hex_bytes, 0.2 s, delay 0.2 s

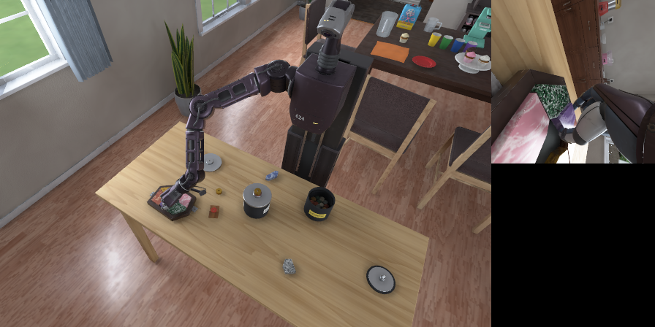R -308 1014 641, -50 81 31, -53 -1 -85, 23, tips 13 15 104, 13 64 105, 5 38 53, -9 36 47, -18 35 43. Base. Camera 1049, 2 76 65, 100 -2 0

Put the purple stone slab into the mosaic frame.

8058127F7800800800E5D800800800800800800800800800800800800800800800800800800
